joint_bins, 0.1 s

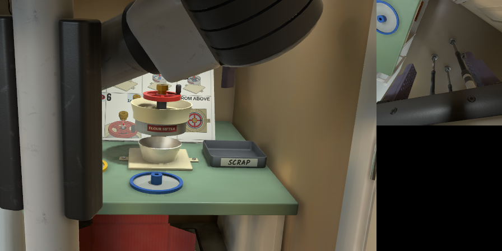R joints 114 109 -56 124 -54 105 -131, 460 -225 1125, 0 0 -100, -48 -88 0, 82. Torso joints 619. Base. Camera -232 -350 1221, 95 20 -25, 22 -97 6

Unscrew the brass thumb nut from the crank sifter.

119 129 125 126 126 126 175 113 129 128 128 128
